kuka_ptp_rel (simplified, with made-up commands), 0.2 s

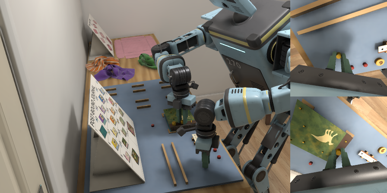R joints 110 2 -86 84 80 -93 52, 478 63 53, 0 1 -100, -48 88 0, 16. L joints 122 52 -107 95 -90 76 -4, 538 319 24, 0 1 -100, -73 -68 -1, 16. Torso joints 375. Base. Camera 1072 1084 763, -35 -83 -44, -90 43 -9

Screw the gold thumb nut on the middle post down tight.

R: PTP_REL {A1 -1.04, A2 -0.45, A3 1.30, A4 -0.52, A5 -1.19, A6 -1.51, A7 25.20}
R: GRIP(9.0)
L: GRIP(9.1)
